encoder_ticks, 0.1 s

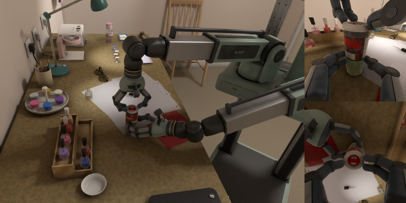R joints 32 95 164 0 -95 6, 542 -481 114, 0 0 -100, 78 -62 0, 39, tips 0 -32 130, 12 25 130, -12 24 130. L joints -43 71 212 95 -33 -15, 538 -473 44, 22 -95 -22, -97 -22 0, 39, tips 0 28 145, 12 -28 146, -12 -28 146. Torso joints 544. Camera 1099 -67 656, -70 -41 -58, -55 83 8
2414,3134,164,2045,963,2119,39,0,-32,130,12,25,130,-12,24,130,1555,2857,212,3132,1672,1880,39,0,28,145,12,-28,146,-12,-28,146,544

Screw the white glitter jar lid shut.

2415,3132,162,2045,964,2488,25,0,-12,121,12,8,123,-12,8,124,1555,2858,213,3133,1674,1879,24,0,-3,132,12,-2,137,-12,-2,137,543
